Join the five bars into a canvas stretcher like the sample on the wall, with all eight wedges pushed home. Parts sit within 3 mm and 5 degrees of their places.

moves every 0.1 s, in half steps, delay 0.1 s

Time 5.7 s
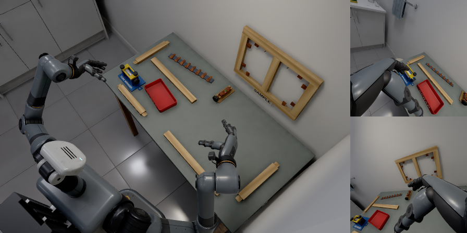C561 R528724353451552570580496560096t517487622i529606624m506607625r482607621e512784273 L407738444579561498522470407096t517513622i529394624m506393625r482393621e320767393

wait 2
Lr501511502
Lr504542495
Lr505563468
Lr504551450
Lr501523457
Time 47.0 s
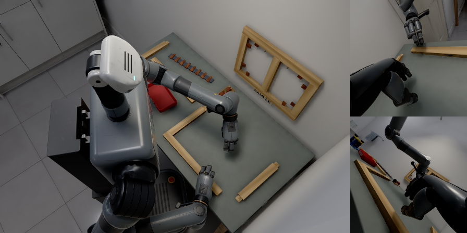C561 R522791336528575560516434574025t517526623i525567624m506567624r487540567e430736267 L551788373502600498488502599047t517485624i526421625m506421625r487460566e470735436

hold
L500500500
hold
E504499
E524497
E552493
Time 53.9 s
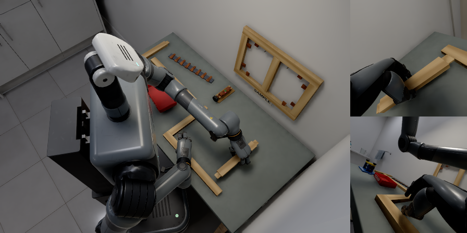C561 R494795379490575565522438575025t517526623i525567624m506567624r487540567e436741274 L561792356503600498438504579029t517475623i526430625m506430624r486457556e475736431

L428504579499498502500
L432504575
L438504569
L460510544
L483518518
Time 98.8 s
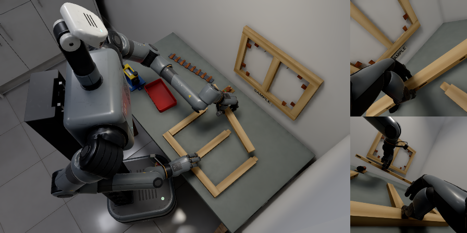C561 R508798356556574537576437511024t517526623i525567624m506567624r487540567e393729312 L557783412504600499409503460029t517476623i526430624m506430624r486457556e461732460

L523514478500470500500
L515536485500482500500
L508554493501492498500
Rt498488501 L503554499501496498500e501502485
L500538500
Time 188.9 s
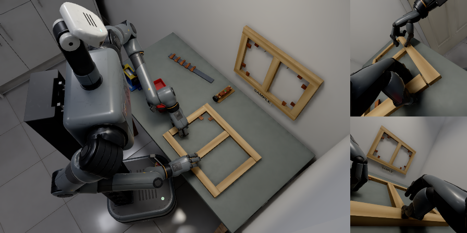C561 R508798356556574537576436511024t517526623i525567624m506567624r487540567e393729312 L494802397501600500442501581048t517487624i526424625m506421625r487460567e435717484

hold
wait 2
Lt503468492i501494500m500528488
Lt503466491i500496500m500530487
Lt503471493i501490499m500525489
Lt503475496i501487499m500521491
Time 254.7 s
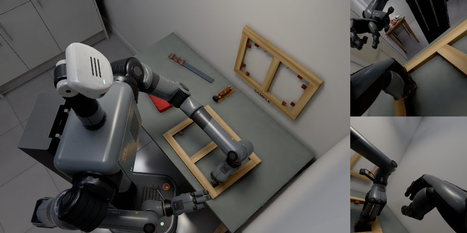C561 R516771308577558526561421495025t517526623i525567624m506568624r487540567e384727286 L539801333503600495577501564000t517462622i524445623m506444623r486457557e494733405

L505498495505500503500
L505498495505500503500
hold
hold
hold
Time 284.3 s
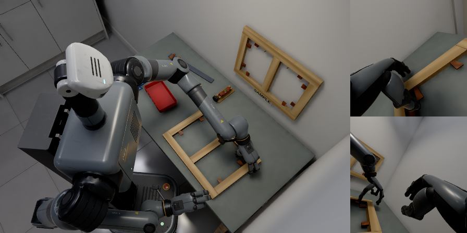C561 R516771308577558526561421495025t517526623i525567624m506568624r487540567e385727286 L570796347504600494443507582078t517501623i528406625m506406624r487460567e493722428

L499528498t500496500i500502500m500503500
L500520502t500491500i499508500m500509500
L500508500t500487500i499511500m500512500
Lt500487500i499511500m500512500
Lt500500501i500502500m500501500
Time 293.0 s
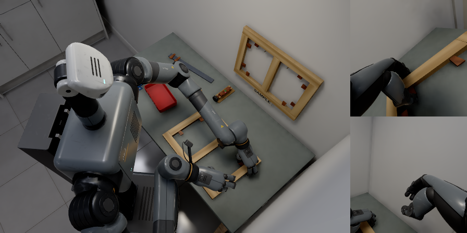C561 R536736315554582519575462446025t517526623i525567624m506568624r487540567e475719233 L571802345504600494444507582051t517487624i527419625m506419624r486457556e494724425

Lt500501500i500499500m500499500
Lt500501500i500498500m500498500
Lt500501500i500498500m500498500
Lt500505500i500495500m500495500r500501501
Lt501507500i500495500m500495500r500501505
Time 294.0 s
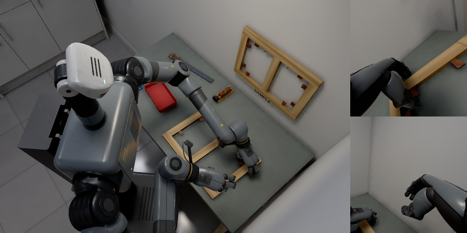C561 R536736315554582519575463446025t517526623i525567624m506568624r487540567e476719233 L571797345505600494443507582067t517495624i527412625m506412624r487460565e494723426

L483470535500480502500t500488500i499512500m500512500
L475486552500472502500t500489500i499512500m500512500
L473496559500466502500t500490500i499512500m500512500
L471502561500466502500t500491500i499505500m500505500
L471502561500466502500t500496500i500505500m500505500
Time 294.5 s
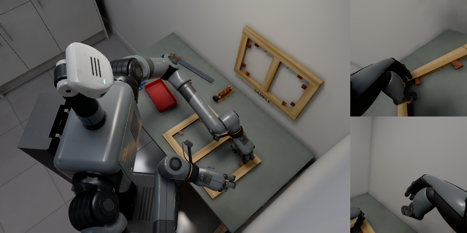C561 R536736316554582519575463446025t517526623i525567624m506568624r487540567e475719233 L565791357504600495425507566034t517480624i526429625m506429625r487460566e483723435

L471500561500464502500t500497500m500503500
R499500498 L471500559500466500500m500502500
L473500559500466500500t501490498i500506499m500505499r500500498
R500500500 L473500561501466502500t500498500i500501500m500501500r500500501
L471502561501466502500i500499500r500500501
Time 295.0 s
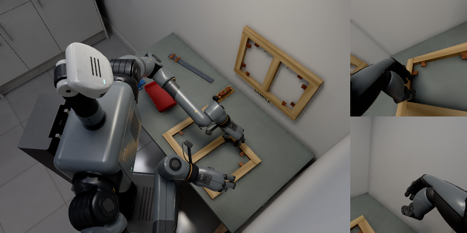C561 R536736315554582519575463446025t517526623i525567624m506568624r487540567e475719232 L558791375504600495408506538021t517472623i525435624m506434624r487460566e464726440

L471502561500466502500
L471500561500464502500m500499500
L471500561500464500500
L473500561502466500500
L473500561501466502500
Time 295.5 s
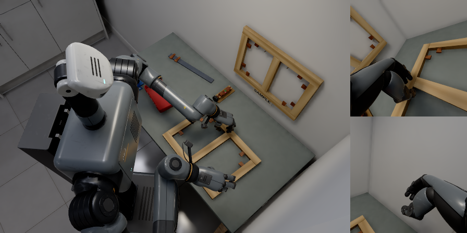C561 R536736315554582519575463446025t517526623i525567624m506568624r487540567e475719232 L550791392504600495400504505025t517474624i525433625m506433624r487460567e448728441

L473500559500466502500
L473500559500466502500
L471500561501466502500
L471500561501466502500
L473500561500464500500
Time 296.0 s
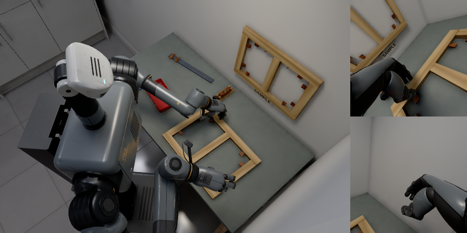C561 R536736315554582519575463446025t517526623i525567624m506568624r487540567e475719232 L542791410503600496404502472025t517474624i525433625m506433624r487460567e435728440

L473500559500464500500
L471502561501466502500
L473500561501466502500e477498492
L473500561500466502500
L473500561500466502500
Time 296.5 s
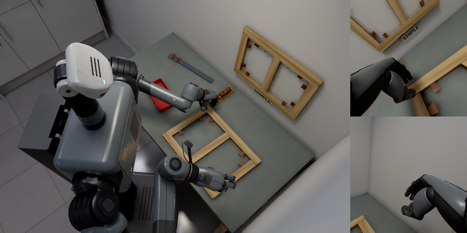C561 R536736315554582519575463446025t517526623i525567624m506568624r487540567e475719232 L534791427503600496419500442025t517474624i525433625m506433624r487460567e426728436

L473500561501464502500
L473500561501464502500
L473500561502466500500
L473500561502466500500e491502494
L473498561501466502500
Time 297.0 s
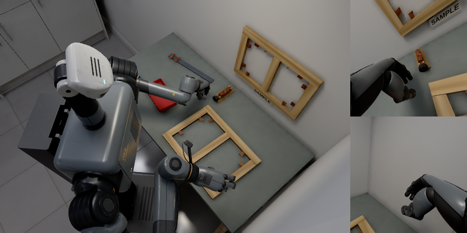C561 R536736315554582519575463446025t517526623i525567624m506568624r487540567e475719232 L526792445503600496443499418025t517474624i525433625m506433624r487460567e421729432

L473498561500466502500
L473500561500466502500
L475500562501464502500
L475498562502464500500
L473498561502466500500e508504500
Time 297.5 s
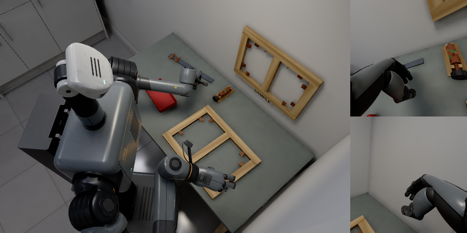C561 R536736315554582519575462446025t517526623i525567624m506568624r487540567e475719232 L519791462503600496473497404025t517474624i525433625m506433624r487460567e421730430

L472500563501466502500e512502503
L474500564501466502500e516506502
L475498562500466500500e518508500
L473498561500466502500e520506503
L473498561501464502500e524506504
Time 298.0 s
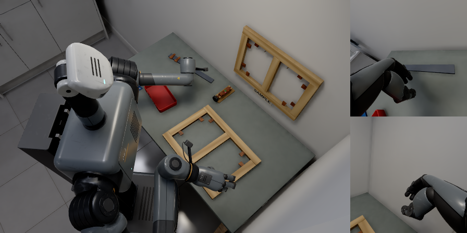C561 R536736315554582519575462446025t517526623i525567624m506568624r487540567e475719232 L511792480503600496506496400025t517474624i525433625m506433624r487460567e424732430

L473500561501464502500e525504506
L473500561502466500500
L472498563502466500500
L472498563501466502500
L474498564501466502500
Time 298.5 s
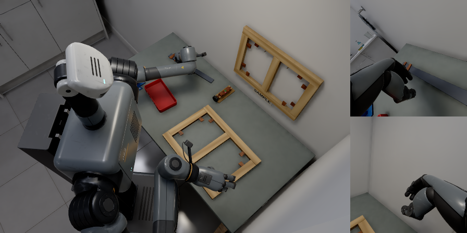C561 R536736315554582519575462446025t517526623i525567624m506568624r487540567e475719232 L503792497503600497539496408025t517474624i525433625m506433624r487460567e431733432

L472498563501464502500
L473498561502466500500
L476500558502468500500
L477504552502470500500
L486512532502482500500
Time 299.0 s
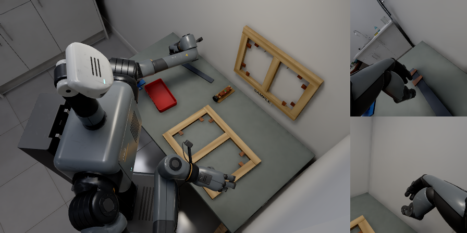C561 R536736315554582519575462446025t517526623i525567624m506568624r487540567e475719232 L496792514502600498567497426025t517474624i525433625m506433624r487460567e442732436

L493520511
L498514501
hold
L500500500500500500500
hold
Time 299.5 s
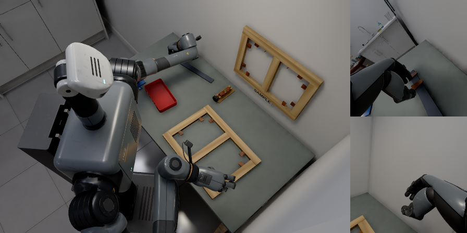C561 R536736315554582519575462446025t517526623i525567624m506568624r487540567e475719232 L495796517502600498570497429025t517474624i525433625m506433624r487460567e447731437

hold
L499510506500498500500
L496520509e509496506
L494524509500498500500e507496506
L494524507
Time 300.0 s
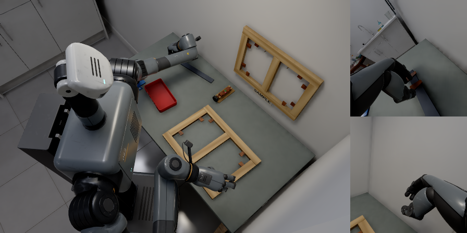C561 R536736315554582519575463446025t517526623i525567624m506568624r487540567e475719232 L494799518502600498571497430025t517474624i525433625m506433624r487460567e448731438

L499522504
L500518500
hold
L500502500
hold
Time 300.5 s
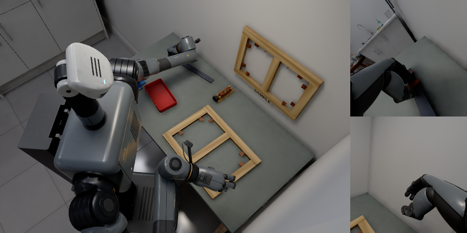C561 R536736315554582519575462446025t517526623i525567624m506568624r487540567e475719232 L494803519502600498571497430025t517474624i525433625m506433624r487460567e450731438

hold
L500500500
L500498500t500497500i500502500m500502500
Lt500494500i500505500m500505500
hold
Lt500495500i500505500m500505500
Lt500495500i500505500m500505500
Lt500495500i500505500m500505500
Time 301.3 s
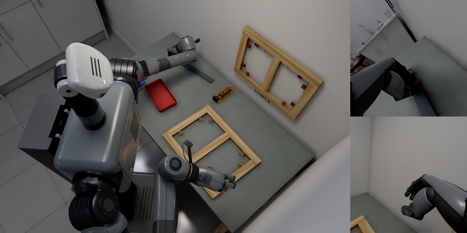C561 R536736315554582519575462446025t517526623i525567624m506568624r487540567e475719232 L494803519502600498571497430014t517468624i525438625m506438624r487460567e450731438

Lt500500499i499505500m500500499
Lt500496498i500501499m500501499r500500499
Lt501493498i500501499m500502499r500500498
Li500501499r500500497
Lt501496499r500500497
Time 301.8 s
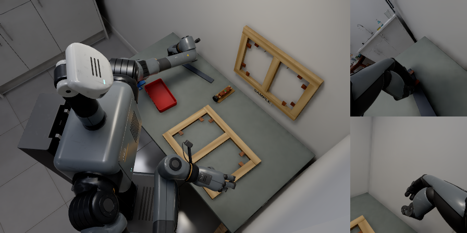C561 R536736315554582519575462446025t517526623i525567624m506568624r487540567e475719232 L494803519502600498571497430006t517464623i525442624m506441624r487460566e450731438

Lt500497499r500500497
Li500502499m500502499r500500497
Lt500495498r500500497
Lt501494498i500502499m500503499r500500497
Lr500500497
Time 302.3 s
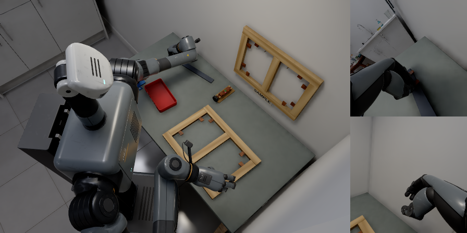C561 R536736315554582519575462446025t517526623i525567624m506568624r487540567e475719232 L494803519502600498571497430003t517462622i524444623m506442624r487460561e450731438

Lr500499498
L500500500r500499498
Lt500494498
L500498500r500499499
L500496500
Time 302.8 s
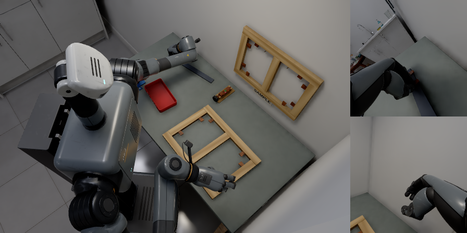C561 R536736315554582519575462446025t517526623i525567624m506568624r487540567e475719232 L494803519502600498571497430002t518461622i524444623m506441624r487459558e450731438

L500488500r500499499
L500466500
L501450494500502500500
L505458472500512500500
L510476449498526500500
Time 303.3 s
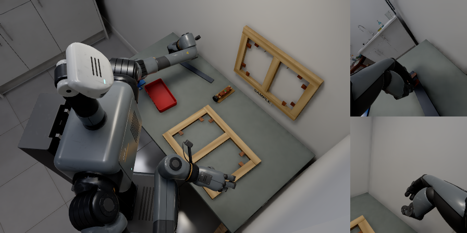C561 R536736315554582519575462446025t517526623i525567624m506568624r487540567e475719232 L494796518502600498571497430002t517461622i524444623m506441624r486457556e447731438

L513492437498532500500
L514498435500534500500e443504480
L514502433498536500500
L514504433498536500500
L514502433499534498500
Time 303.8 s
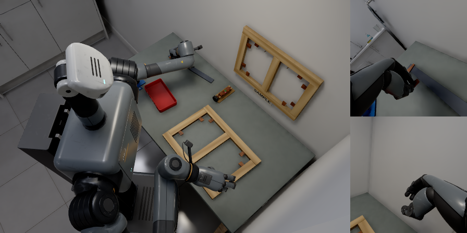C561 R536736315554582519575462446025t517526623i525567624m506568624r487540567e475719233 L497792502502600498548497412002t517461622i524444623m506441624r486457556e432732433

L512502435499534498500
L512502435498536500500
L514502435498536500500e461488492
L514502433498534500500e464486495
L514502435498534500500
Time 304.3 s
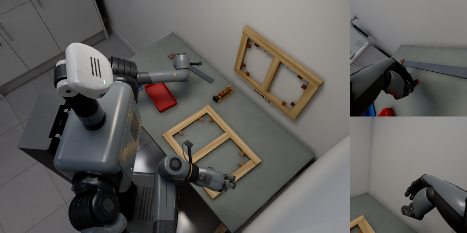C561 R536736315554582519575463446025t517526623i525567624m506568624r487540567e475719233 L501792484502600497515497401002t517461622i524444623m506441624r486457556e419731428

L514502435498536500500
L514502433499536498500
L512500433499534498500
L512500435498534500500e477482503
L514502435498536500500e480480507
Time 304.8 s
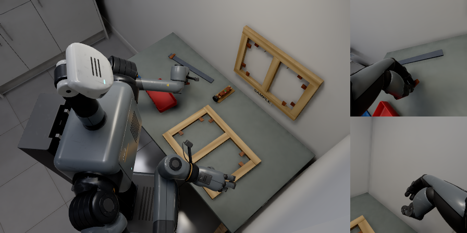C561 R536736315554582519575462446025t517526623i525567624m506568624r487540567e475719233 L505792466502600497482497402002t517461622i524444623m506441624r486457556e411728426

L513502437498536500500e482482506
L512502435498534500500e486484505
L514500433499534498500
L514500435499536498500
L513500437498536500500
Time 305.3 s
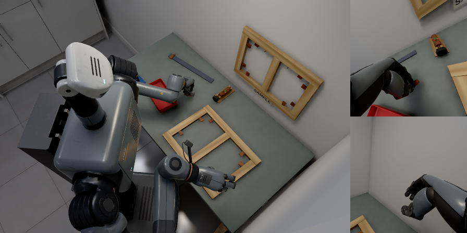C561 R536736315554582519575462446025t517526623i525567624m506568624r487540567e475719232 L509793447501600496450497413002t517461622i524444623m506441624r486457556e407723427

L514500435498534500500
L514502435498534500500e502490517
L514500435499536498500e505488520
L511500437499534498500e506490518
L511502437498534500500
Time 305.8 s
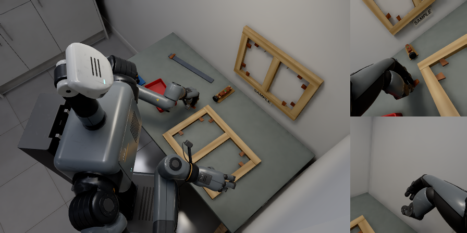C561 R536736315554582519575462446025t517526623i525567624m506568624r487540567e475719232 L513792429501600496424498435002t517461622i524444623m506441624r486457556e407720431

L514500435498536500500
L516500436498536500500
L516500436498534500500
L514500435496534499500
L514500435497534497500
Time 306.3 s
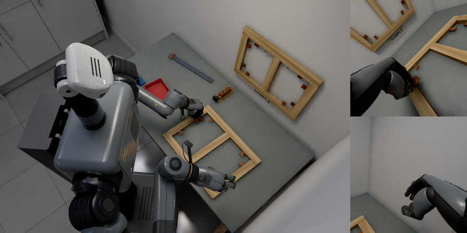C561 R536736315554582519575462446025t517526623i525567624m506568624r487540567e475719232 L517793411500600496407498464002t517461622i524444623m506441624r486457556e412720435

L514500435499536498500e536500523
L514500435498536500500e541500525
L513500437498534500500e542504521
L513500437498534500500
L514500435498534500500
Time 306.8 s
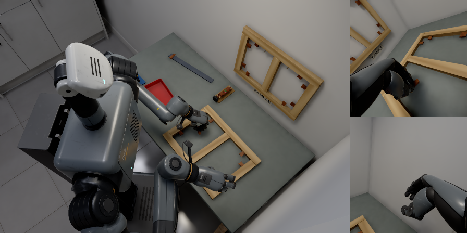C561 R536736315554582519575462446025t517526623i525567624m506568624r487540567e475719232 L520793393500600495400500497002t517461622i524444623m506441624r486457556e421721441

L514500435499534498500
L514502435499536498500
L515502438496536499500
L515500438496534499500
L515500438498534500500
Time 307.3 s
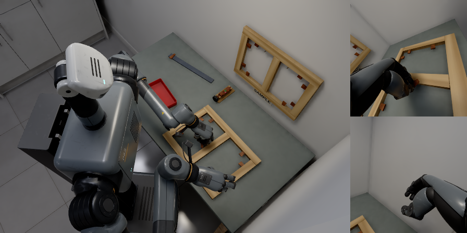C561 R536736315554582519575462446025t517526623i525567624m506568624r487540567e475719233 L524793374500600494405502531002t517461622i524444623m506441624r486457556e435724443

L514500435498536500500e571504503
L514500435498536500500e572502499
L516500436499534498500e571504495
R500500500 L516500436498534500500e571504489
L515500438498536500500e571502487
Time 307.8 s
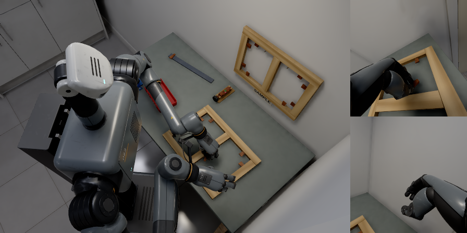C561 R536736315554582519575462446025t517526623i525567624m506568624r487540567e475719233 L528793356500600494421504561002t517461622i524444623m506441624r486457556e454726443

L515500438498536500500e572500483
L513510439498532500500e567502477
L511518445496528499500
L509524465498518500500
L503526486498508500500
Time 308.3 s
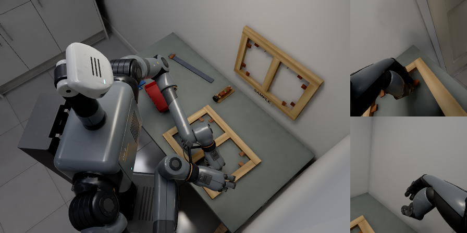C561 R536736315554582519575462446025t517526623i525567624m506568624r487540567e475719233 L532795339499600493444505583002t517461622i524444623m506441624r486457556e473727437

L499518498
hold
hold
hold
hold
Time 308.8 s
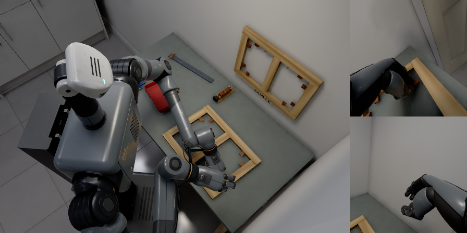C561 R536736315554582519575462446025t517526623i525567624m506568624r487540567e475719233 L532799337499600492447506584002t517461622i524444623m506441624r486457556e475728435

L499506494503506497500
L498510489503512495500
L498506491
hold
hold
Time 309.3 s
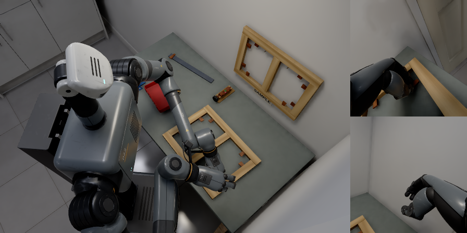C561 R536736315554582519575462446025t517526623i525567624m506568624r487540567e475719233 L532800335501600494451506587002t517461622i524444623m506441624r486457556e476728434

hold
hold
L497500497498502500500
L495500495
L495500497
L496502499500500502500
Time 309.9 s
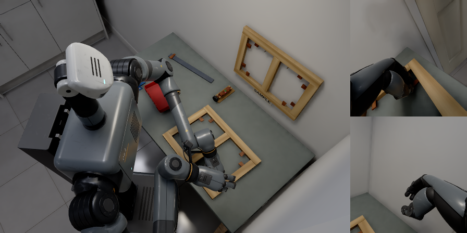C561 R536736315554582519575463446025t517526623i525567624m506568624r487540567e475719233 L531800335501600493452507588002t517461622i524444623m506441624r486457556e476728434

L496502499
L498502500
L497500497
L497500497500500498500
L495500497503500495500
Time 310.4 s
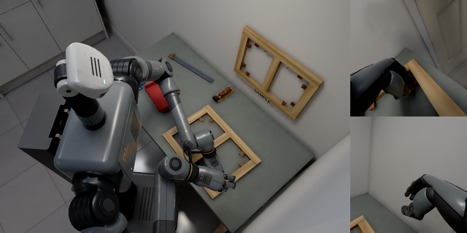C561 R536736315554582519575463446025t517526623i525567624m506568624r487540567e475719233 L530800334500600493452506588002t517461622i524444623m506441624r486457556e476728434

L495498497504500493500
L495498495506500493500
L495498497505500495500
hold
L500500500500500498500
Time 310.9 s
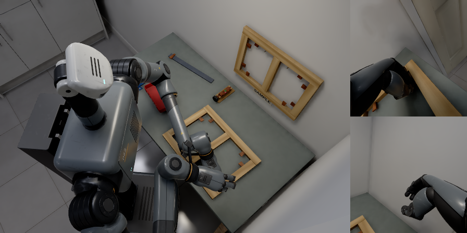C561 R536736315554582519575462446025t517526623i525567624m506568624r487540567e475719233 L529800333505600497452505588002t517461622i524444623m506441624r486457556e473731433

hold
hold
hold
L497500497
L495500497
Lt500498499i500499500m500502499r500501502
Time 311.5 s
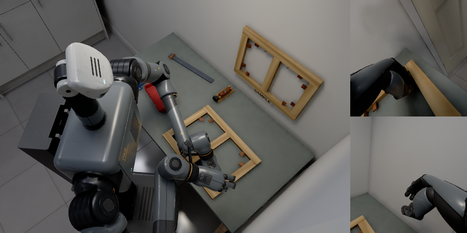C561 R536736315554582519575462446025t517526623i525567624m506568624r487540567e475719233 L529800333506600497452506588002t517461622i524444623m506441624r486457556e473731432

Lt500504501i500496501m500499500r500501505
Lt499507501i500494501m500497500r500502509
Lt499508502r500501508
Lt500505501i500497501
Lt500504501i500497501m500497501r500500502
